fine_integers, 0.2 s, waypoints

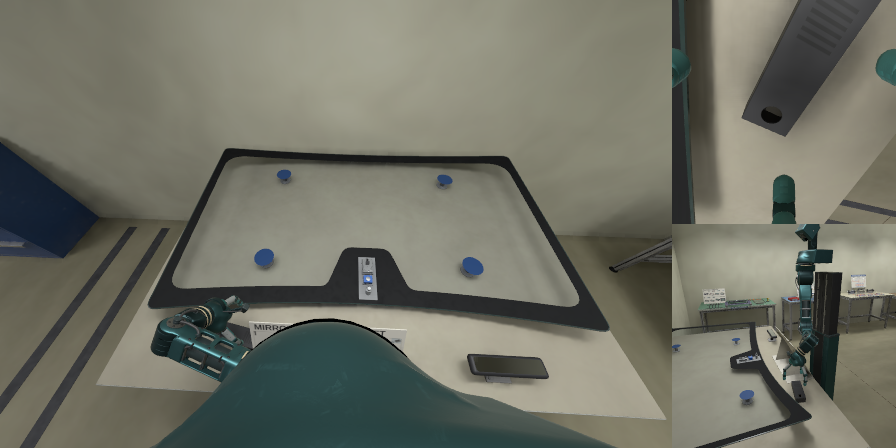R 329 318 119, 4 1 -100, -92 39 -3, 126, tips 0 -72 153, 61 35 153, -61 35 153. Base. Camera 104 -9 900, 60 -7 -79, -12 -99 0
32892,31797,11894,-17211,25886,-241,12565,0,-7183,15258,6146,3549,15254,-6112,3529,15258,0,0,0

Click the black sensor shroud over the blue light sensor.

31449,32172,10175,-17774,25930,-4,12637,0,-7169,15260,6187,3533,15250,-6156,3515,15253,19,1,2
